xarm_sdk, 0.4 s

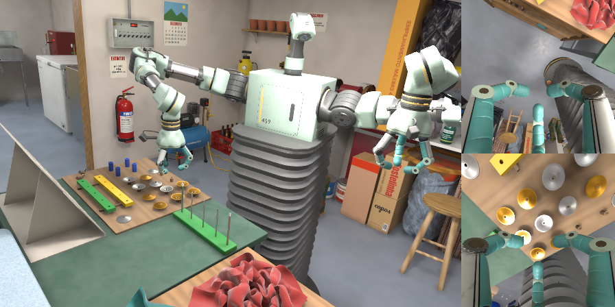R 386 -247 930, 0 0 -100, -98 -19 0, 50, tips 0 -33 134, 29 16 134, -29 16 134. L 324 421 1119, 0 0 -100, 64 -77 0, 31, tips 0 23 132, 20 -12 133, -20 -12 133. Base. Camera 1163 463 1410, -80 -49 -36, -54 84 8
right.set_servo_cartesian([385.9, -246.8, 930.5, 179.8, 0.0, -79.0])
right.set_gripper_position(297)
right.move_thumb(0.0, -32.6, 133.6)
right.move_index(28.6, 16.3, 133.6)
right.move_middle(-28.6, 16.3, 133.6)
left.set_servo_cartesian([323.7, 421.1, 1118.6, -179.8, -0.1, 39.7])
left.set_gripper_position(183)
left.move_thumb(0.0, 23.2, 132.4)
left.move_index(20.3, -11.6, 133.1)
left.move_middle(-20.3, -11.6, 133.1)
base.move(0.0, 0.0, 0.0)

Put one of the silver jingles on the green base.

right.set_servo_cartesian([385.9, -269.9, 899.8, 180.0, 0.1, -70.3])
right.set_gripper_position(302)
right.move_thumb(0.0, -32.6, 133.5)
right.move_index(28.9, 16.5, 133.7)
right.move_middle(-28.8, 16.5, 133.7)
left.set_servo_cartesian([323.6, 420.9, 1118.5, -179.8, -0.1, 39.7])
left.set_gripper_position(184)
left.move_thumb(0.0, 23.0, 132.3)
left.move_middle(-20.3, -11.6, 133.2)
base.move(0.0, 0.1, 0.0)
